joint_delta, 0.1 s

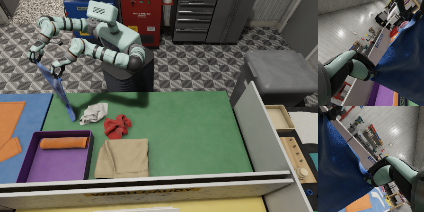R joints 116 51 -59 95 85 -98 87, 620 -54 1187, 44 -1 -90, 88 19 43, 3, tips 15 33 103, 17 49 105, 3 49 104. L joints 127 69 -78 103 90 -80 81, 611 135 1193, 44 0 -90, -88 17 -44, 1, tips 11 -34 103, 17 -47 105, 4 -47 104. Torso joints 163. Base. Camera 854 973 1953, -48 -33 -81, -63 78 5

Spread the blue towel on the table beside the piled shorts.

R515512518494504509455497t499506498i501496499m500498499 L525491506489499476523499t502494498i500505498m500502499 B500500500
